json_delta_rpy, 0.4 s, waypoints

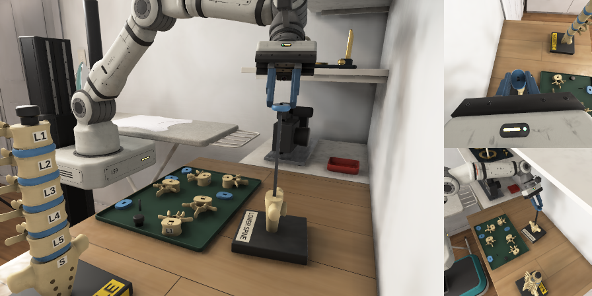R 750 -181 1106, 14 -64 -75, -98 -21 0, 29. Camera 875 -694 1163, -41 87 -28, 90 43 1

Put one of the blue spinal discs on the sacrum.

{"arm": {"position": {"x": -0.1, "y": 0.0, "z": -95.9}, "rotation": {"roll": 0.0, "pitch": -0.1, "yaw": 0.0}, "grip": 0.25}}
